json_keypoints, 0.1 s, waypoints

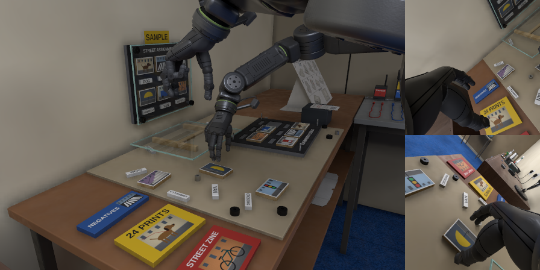R 526 60 69, -1 -1 -100, -5 100 -1, 65, tips 13 0 105, 20 78 105, 5 78 105, -8 34 56, -18 33 50. L 462 301 290, 0 0 -100, -100 -6 1, 63, tips 12 -2 105, 20 -77 106, 5 -77 105, -8 -34 55, -18 -33 50. Base. Camera 144 754 394, 51 -80 -32, -84 -54 -2
{"right": {"points": [526.8, 61.3, 188.8, 528.0, 17.8, 69.2, 523.3, 102.6, 68.5], "thumb": [12.8, 0.3, 104.5], "index": [19.8, 78.0, 105.5], "middle": [5.3, 77.7, 105.4], "ring": [-8.3, 34.0, 55.5], "little": [-17.5, 32.9, 49.8]}, "left": {"points": [462.5, 301.1, 410.1, 420.5, 298.2, 290.3, 503.3, 302.9, 289.9], "thumb": [12.1, -1.9, 104.6], "index": [19.8, -77.2, 105.6], "middle": [5.3, -77.5, 104.9], "ring": [-8.4, -34.2, 55.2], "little": [-18.1, -33.1, 49.6]}, "base": [0.0, 0.0, 0.000]}

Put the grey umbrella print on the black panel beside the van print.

{"right": {"points": [539.2, 76.1, 175.9, 537.0, 33.7, 55.8, 542.4, 118.6, 55.9], "thumb": [12.8, 1.0, 104.5], "index": [19.8, 78.5, 105.5], "middle": [5.2, 78.2, 105.4], "ring": [-8.3, 34.2, 54.6], "little": [-17.3, 32.9, 50.0]}, "left": {"points": [462.5, 301.0, 409.8, 420.4, 298.0, 290.1, 503.0, 302.2, 289.5], "index": [19.8, -77.8, 105.6], "middle": [5.2, -78.2, 104.8], "ring": [-8.4, -34.2, 54.8], "little": [-17.9, -33.1, 49.1]}, "base": [-0.1, 0.4, 0.000]}
